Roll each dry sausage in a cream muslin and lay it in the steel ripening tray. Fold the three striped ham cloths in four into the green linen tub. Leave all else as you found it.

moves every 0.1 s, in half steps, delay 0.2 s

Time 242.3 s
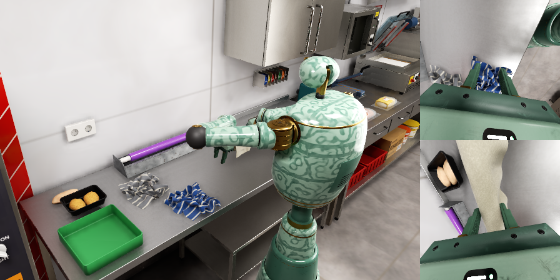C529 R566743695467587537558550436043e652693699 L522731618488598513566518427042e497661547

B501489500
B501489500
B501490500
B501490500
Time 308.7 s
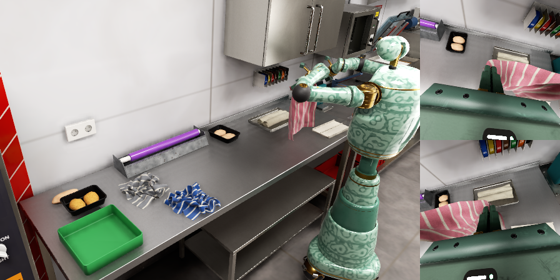C529 R674682785449565557575501566003e750660805 L633682748449564557575500566002e621655656

hold
hold
hold
hold
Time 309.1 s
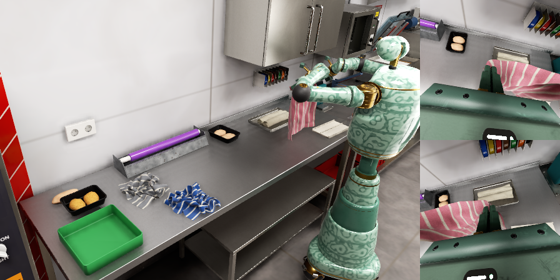C529 R674682785449565557575501566003e750660805 L633682748449564557575500566002e621655656

hold
hold
hold
hold
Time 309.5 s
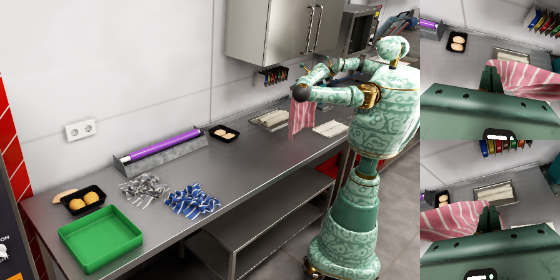C529 R674682785449565557575501566003e750660805 L633682748449564557575500566002e621655656

hold
hold
hold
hold
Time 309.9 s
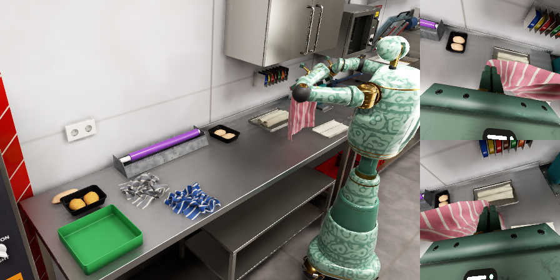C529 R674682785449565557575501566003e750660805 L633682748449564557575500566002e621655656

hold
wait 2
B500502500
B500506500
B499512500
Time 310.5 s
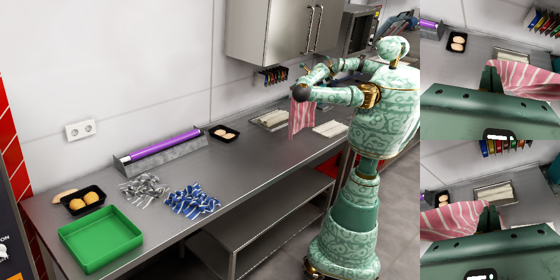C529 R674682785449565557575501566003e750660805 L633682748449564557575500566002e621655656

B499517500
B499522500
B499527500
B498531500
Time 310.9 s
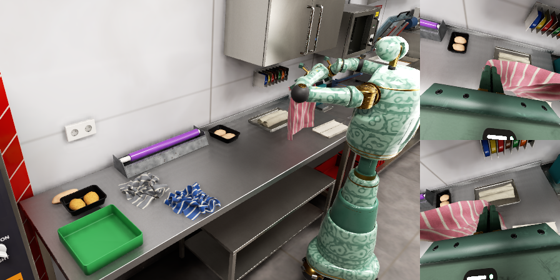C529 R672682783449565557575501567003e747660802 L631682746449564557575501566002e618655653

B498535500
B498539500
B498543500
B497546500
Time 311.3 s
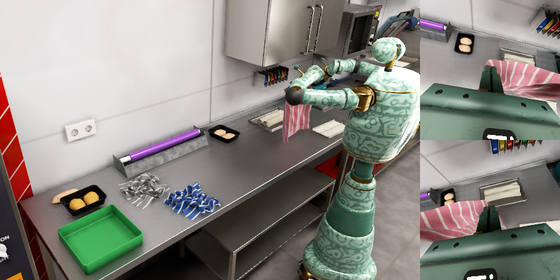C529 R662682773449565557575501567003e738660794 L621682736449564557575500566002e610655644

B497548500
B497550499
B498553499
B498554500
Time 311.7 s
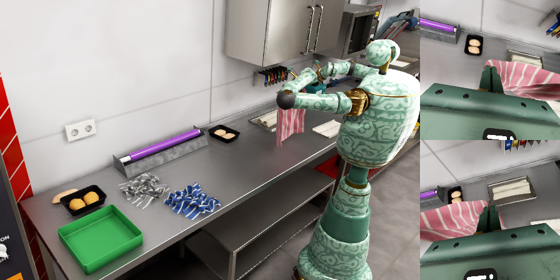C529 R649682760449565557575501566003e725660780 L608682723449564557575500566002e597655631

B497554500
B497553500
B497554500
B497553500
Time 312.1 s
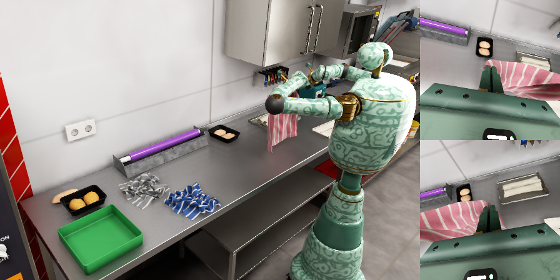C529 R633682744449565557575501566003e710660765 L592682707449564557575500566002e581655615

B497552500
B497550500
B498547500
B498545500
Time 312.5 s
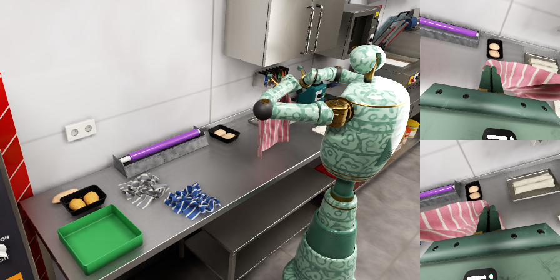C529 R620682730449564557575501566003e694660749 L579681694449564557575500566002e565655600

B498541499
B498537499
B498534500
B498530500
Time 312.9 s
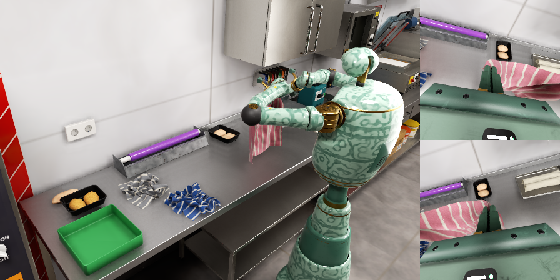C529 R604682715449565557575501566003e681660736 L563682679449564557575500566002e552655587

B499525500
B499520500
B499515500
B499510500
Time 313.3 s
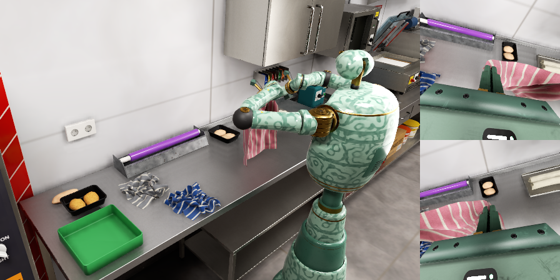C529 R596682706449564557575501566003e672660727 L554682669449564557575500566002e543655578

hold
hold
hold
hold
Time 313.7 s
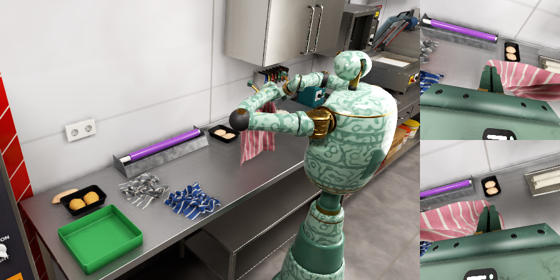C529 R592682703449564557575501566003e669660724 L551682666449564557575500566002e540655574

hold
hold
hold
hold
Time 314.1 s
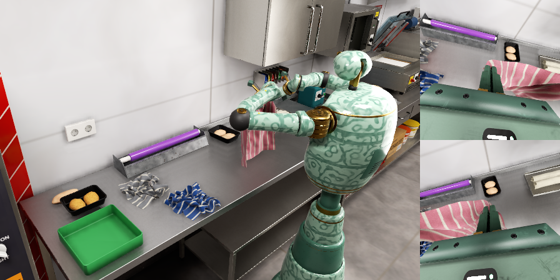C529 R593682703449565557575501566003e669660724 L551682667449564557575500566002e540655575

hold
hold
R501500515 L499500512
R502502531502500500500 L497502526502500500500
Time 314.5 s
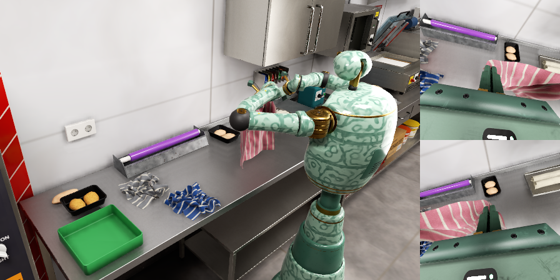C529 R593682703449565557575501566003e669660724 L551682667449564557575500566002e540655575

R503504546504500503500 L496504540504500503500
R503502552 L497504544
R503504556504498503500 L494504546504500503500
R504502558504498503500 L492504547504500503500
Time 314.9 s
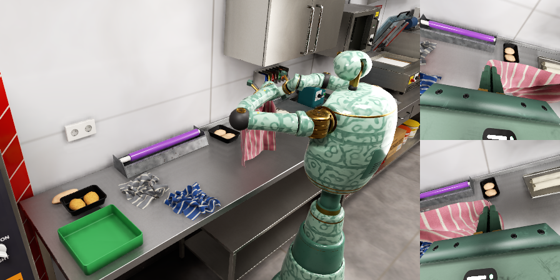C529 R593683709449563558575500566003e672662725 L551682671449563558575500566002e540656579

R504504560504500503500 L493504552504500503500
R504504560504500503500 L495504552504500503500
R503504562504500503500 L493504552504498503500
R504502560505500503500 L494504550504500503500
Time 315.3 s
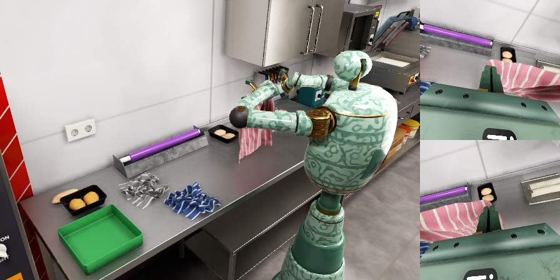C529 R593683721447562559575500567003e680666728 L549683681448562559575500566002e541658587

R503502556504500503500 L494504548505500503500
R502502549504500503500 L495504544
R503502546504500503500 L496502538504500503500
R502502539 L495502532
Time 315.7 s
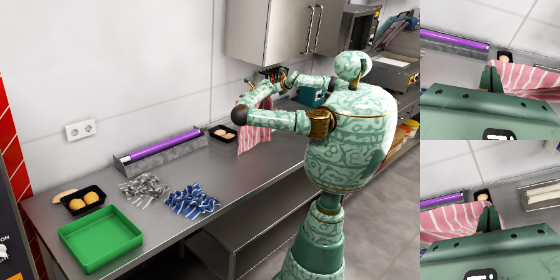C529 R594684733447559560575500566003e686669730 L548684692446559560575500567002e543660596

R501500523502498502500 L498500520
hold
hold
hold
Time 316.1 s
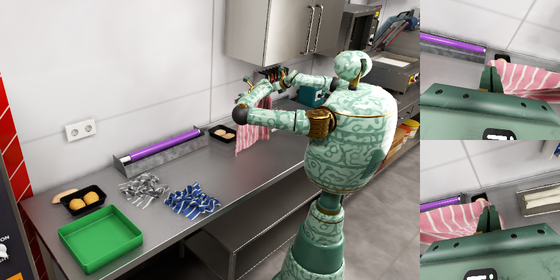C529 R594685741445557561575500567003e690670731 L547685699446558561575500567002e544661601

hold
R502500500
hold
hold
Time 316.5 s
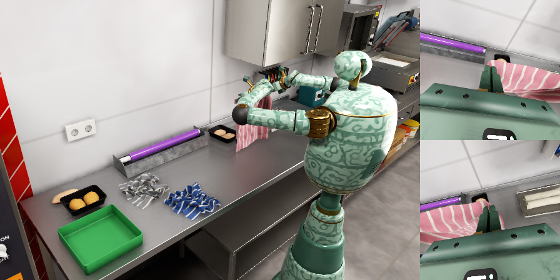C529 R594685741445557561574500567003e690670731 L547685699446558561575500566002e544661601

hold
hold
hold
hold
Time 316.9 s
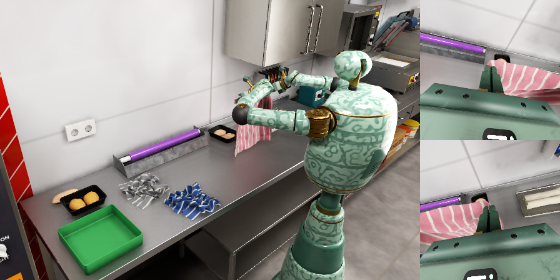C529 R594685741445557561574500567003e691670731 L547685699446558561575500566002e544661601

hold
hold
hold
hold
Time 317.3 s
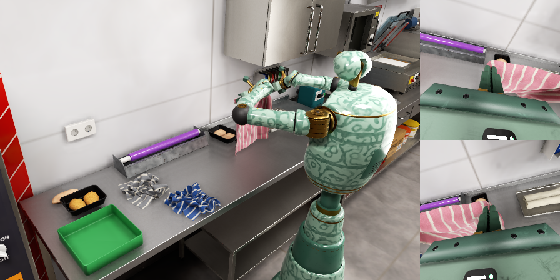C529 R594685741445557561574500567003e691670731 L547685699446558561575500566002e544661601

hold
hold
hold
hold
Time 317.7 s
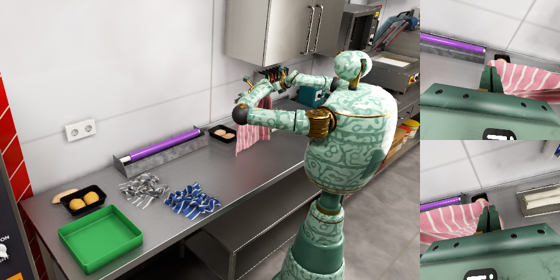C529 R594685741445557561574500567003e691670731 L547685699446558561575500566002e544661601

hold
hold
hold
hold
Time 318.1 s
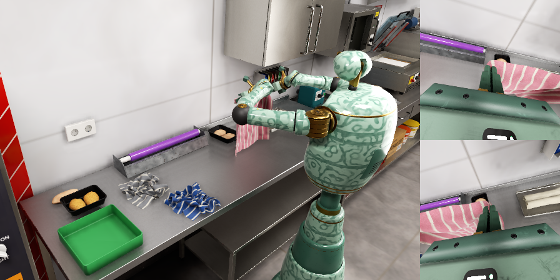C529 R594685741445557561574500567003e691670731 L547685699446558561575500566002e544661601

hold
hold
hold
hold
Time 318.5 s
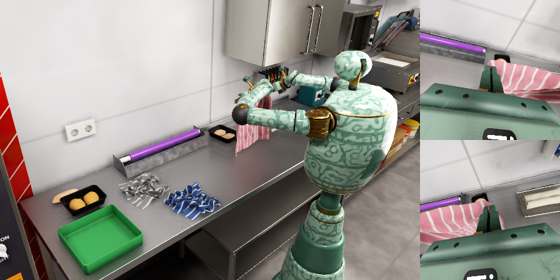C529 R594685741445557561574500567003e691670731 L547685699446558561575500566002e544661601

hold
hold
hold
hold
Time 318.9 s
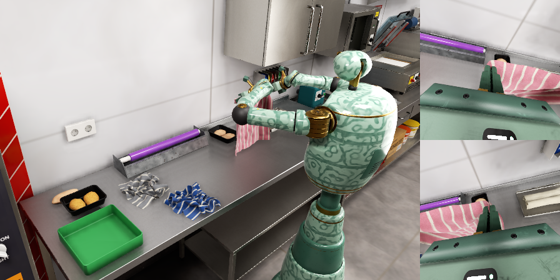C529 R594685741445557561574500567003e691670731 L547685699446558561575500566002e544661601

hold
hold
hold
hold
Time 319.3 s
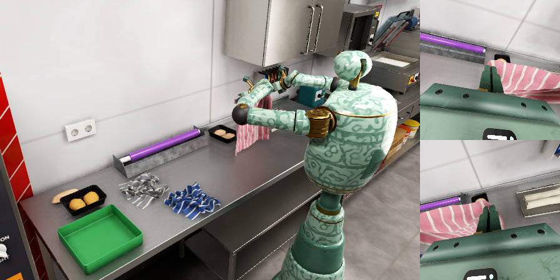C529 R594685741445557561574500567003e691670731 L547685699446558561575500566002e544661601

hold
R496506507498500498500 L493506503
R495514515496502497500 L486514507498500498500
R494520517495502497500 L484520509497500495500
R495520513495500495500 L486520507495500495500
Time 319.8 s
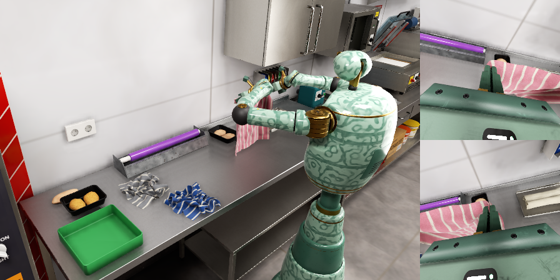C529 R594685742445558561574500567003e690670731 L546685699446558561575500566002e544661601

R499518506495500495500 L493518503495498495500
R504518499495500495500 L501518496495498495500
R510518490495500495500 L509518488495500495500
R516518483493500494500 L514518481493500494500e497496493
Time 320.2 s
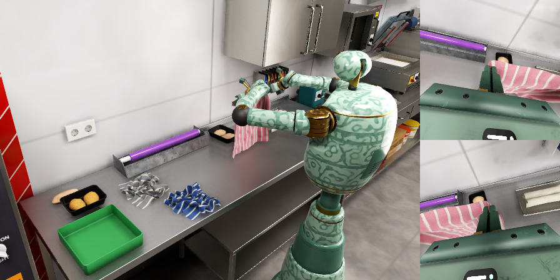C529 R593689745448561559575500566003e690671731 L544689701447561559575500566002e545662602

R521516476493500494500 L519518475493500494500e497494493
R526518473491500492500 L525516470493500494500
R529518469491500492500 L529518469491500492500
R529516469491500492500 L529518469491500492500
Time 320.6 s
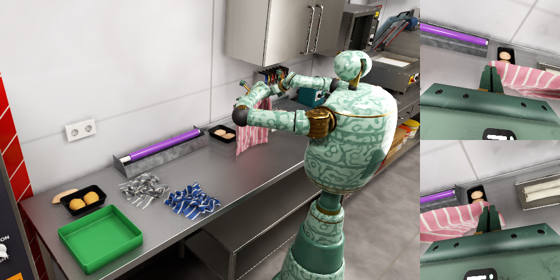C529 R596693742450566556575500566003e691671731 L546694698450566556575500567002e544662600

R527516471493500492500 L527518469491498492500
R527518471493500492500 L525516470493498492500
R527518471493500492500 L525516470493500494500
R527516471491500492500 L527516471491500494500
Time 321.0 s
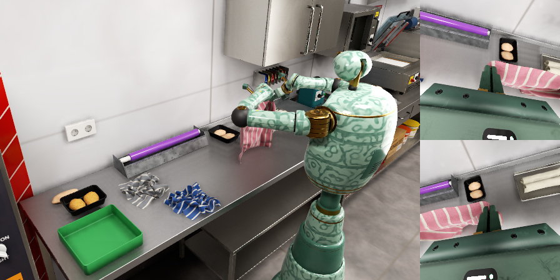C529 R601697736454572552575500566003e693672731 L552697692453571552574500567002e544662598

R527514471491500492500 L527516471491500492500
R527514469491500492500 L527514469491500492500
R527514469493500492500 L529516469491500492500
R527514469493500492500 L529514469491500492500
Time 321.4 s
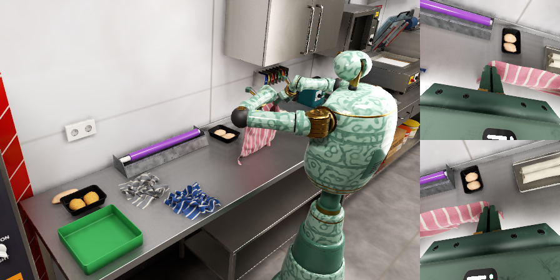C529 R607701730458577548575500566003e695671732 L557701686457576548574500567002e543662597

R529516469491500492500 L527516469491500492500
R529516469491500494500 L527516469491500494500
R527516469491500494500 L527518469491498494500
R527518471491500492500 L527518469491498492500
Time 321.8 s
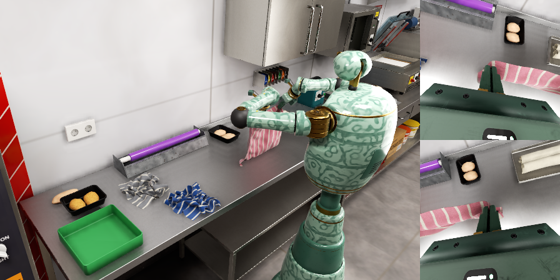C529 R612704725461580545575499566003e696671732 L562704680460580545575500567002e543662595

R527520471491500492500 L527518471493500492500
R527520471493500492500 L527520471493500494500
R524520472493500492500 L527520471493500494500
R524520472493498492500 L524520472493500492500
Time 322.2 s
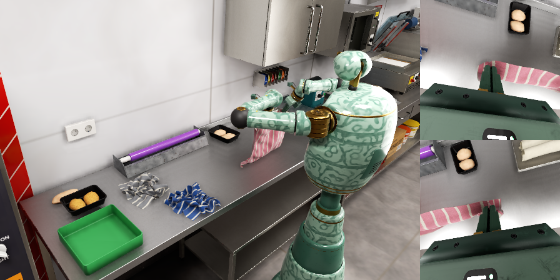C529 R618708718465585539575500566003e698671732 L568708673465585539574500567002e543662594

R524520474493500494500 L524520474493500492500
R524520472493500494500 L524522474493500494500
R524522474493500494500 L524522474493500494500
R521522476493500494500e503514496 L521520476493500494500
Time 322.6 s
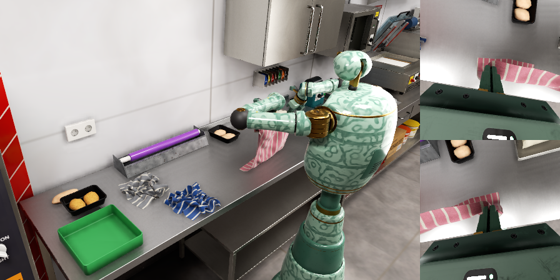C529 R623712712469588535575500566003e699671733 L573712668469588535574500567002e542663593

R521520478493500494500 L521520476493500494500
R521520478495500495500 L521520476493500494500
R521520478495500495500 L519520477493500494500
R519520477495500495500 L519520479495498495500
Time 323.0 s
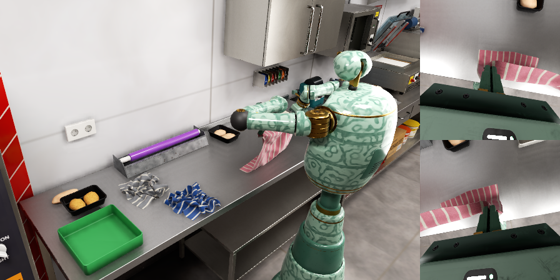C529 R627717707473591531575500566003e700674732 L578717663472591531575500567002e542664593

R517518479495500495500 L518520481495498495500
R516518481495498495500 L518520481495500495500
R516518483495498495500 L516518481495500495500
R516518483495500495500 L514516482495500495500
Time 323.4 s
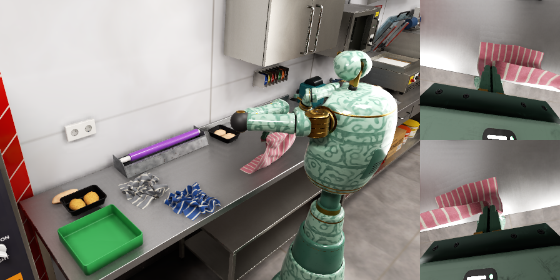C529 R631721703476593528575500566003e701675732 L581721658475593527574500567002e543666593

R514516482495500495500 L513516484
R513514486 L513514486496500497500
R508508491 L508508491
L503502496
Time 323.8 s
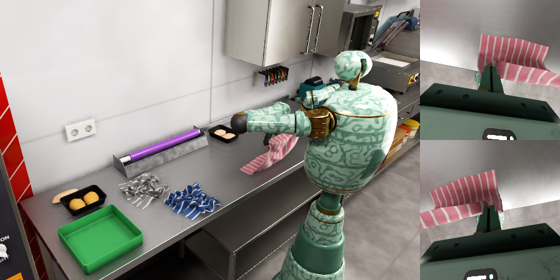C529 R634725699479595524575500566003e701677732 L584725655478595524574500567002e543668593

R500500498 L500500498
hold
hold
hold
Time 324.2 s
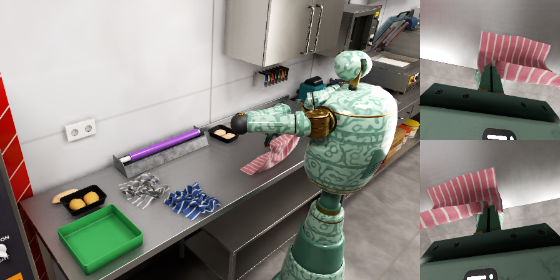C529 R635726698480595523575500567003e701677731 L585726654479595523574500567002e543668593

hold
hold
hold
hold
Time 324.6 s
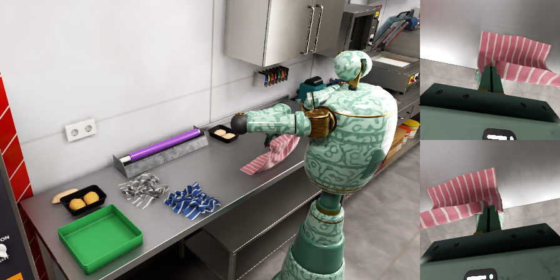C529 R635726698480595523575500567003e701677731 L585726654479595523574500567002e543668593

R505506495496500497500 L503508495498500498500
R508514489495500495500 L506516491495500495500
R509520488493500494500 L509520488493500494500
R506522489493500494500 L509520488493500494500
R506522491493500494500 L506520489493500492500
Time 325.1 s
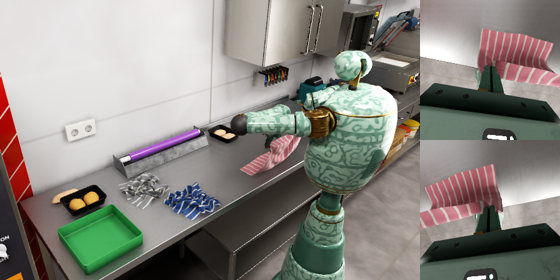C529 R636728697482596521575500567003e701678731 L586728653481596521574500567002e543669592

R504522491493500494500 L504520493493500492500
R502520492491500494500 L502520492491500492500
R501518494491500492500 L501520494493500492500
R498518498 L498518498
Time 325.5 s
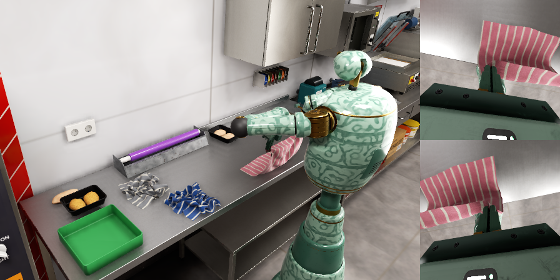C529 R637733695486598516575500566003e702681730 L587733651486598516575500566002e543672591

R496518501500498500500 L493516503500498500500
R488516508 L488516508
R483514515 L485514513502498502500
R478514518502498502500 L482514517
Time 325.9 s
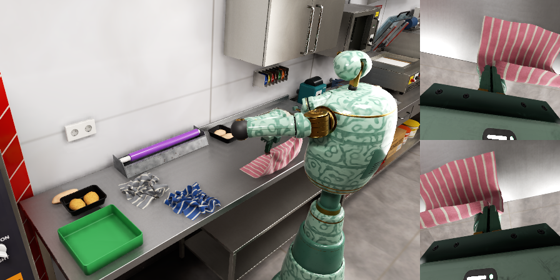C529 R636737695488598513574500567003e701683730 L586737651488598514574500567002e543674590

R477514522504498503500 L480514518
R477514524 L477514520504498501500
R477514522504500503500 L479514520
R478516518504498503500 L480516516504498503500
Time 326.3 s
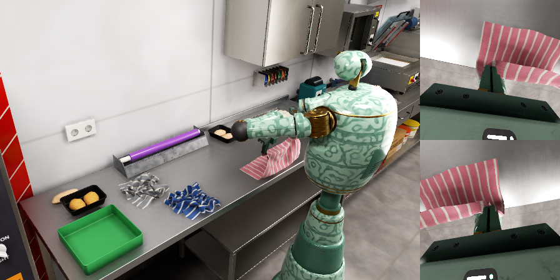C529 R632740699487598514574500568003e700685729 L582740654487598514574500567002e544676591

R480518518505498503500 L483518515505498505500
R479516520505498503500e498520491 L483518515505498505500
R480516518505498505500e498520491 L483516515505498503500
R480516518505498505500 L485516515505498503500
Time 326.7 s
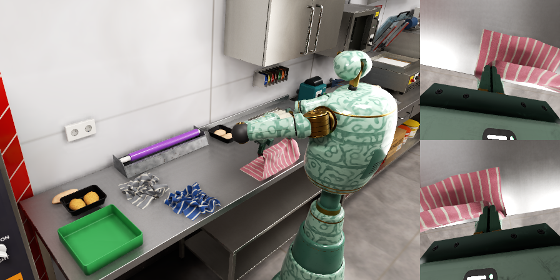C529 R627744703485597517573499568003e699688728 L578744658485597517573500568002e544678590

R482518519505498505500 L485516515505498503500
R482518519505498503500 L485518515505498503500
R482518517505498503500 L485518515505498503500
R482518517505498503500 L487518514505498505500
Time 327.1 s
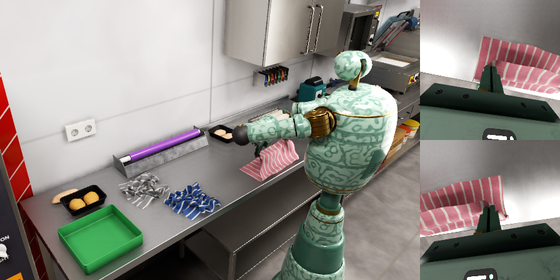C529 R623747707483597519572499569003e698691726 L575747661482596520572499569002e545681590

R485518515505498505500 L487518514505498505500
R487518514 L487520512
R487520514504498503500 L487520512504498503500
R487520512504498503500 L490518510
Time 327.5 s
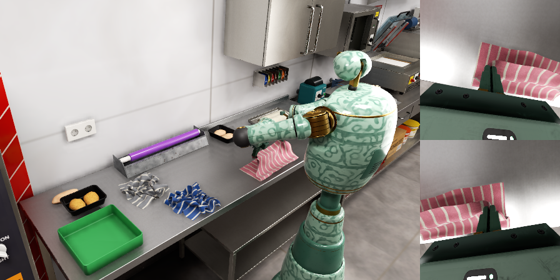C529 R620751711480595523572498570003e697693725 L572751664479595523571499570002e546683591

R488522510504500503500 L490520510504500503500
R490520510504500503500 L490520510504500503500
R490520510 L490520508504500503500
R490518510502498502500 L492520509504500501500
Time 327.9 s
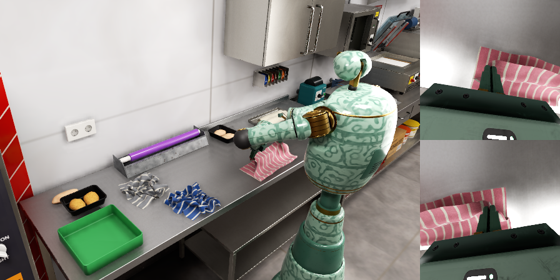C529 R617756713478594525571498570003e696695724 L569756666478594524571499570002e547686591

R490518508504500503500 L492520509504500501500
R492520507504500503500 L492518507504498503500
R495518505 L493518505
R494516507502500502500 L495518505502500502500
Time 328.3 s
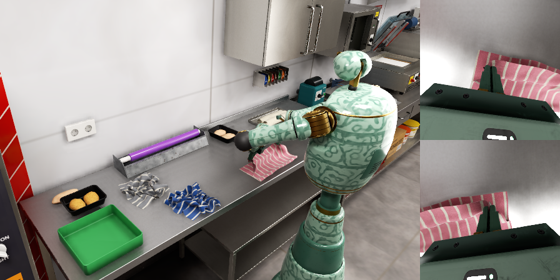C529 R614760716477594527571498570003e695697722 L568760668476593527571498570002e548689591

R495514505 L495516505502500500500
R497508504 L497508504502500500500
hold
R500500500502498500500
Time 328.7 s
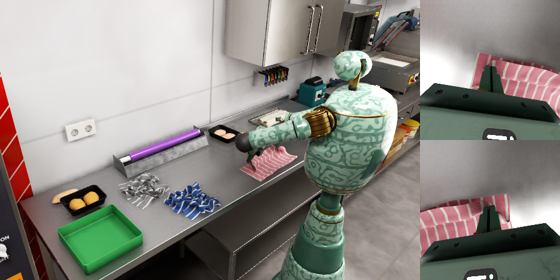C529 R613764717476593527571498570003e695699721 L566764669475593527571498571002e549691592

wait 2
R500498498
L498500500
R498502502 L495504503
R495508505500502500500 L492508507
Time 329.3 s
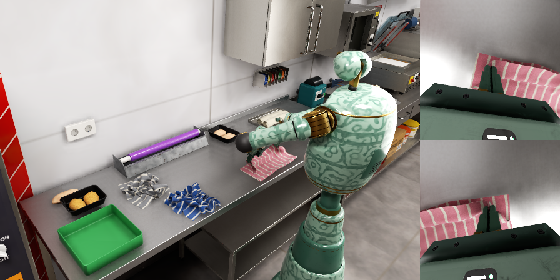C529 R613764717475593528571498571003e695699721 L566764670475593528571498571002e549691592

R492512507 L492510509
R492514507 L490512508
R495514505500500502500 L490516508
R494516507 L491518506500502502500
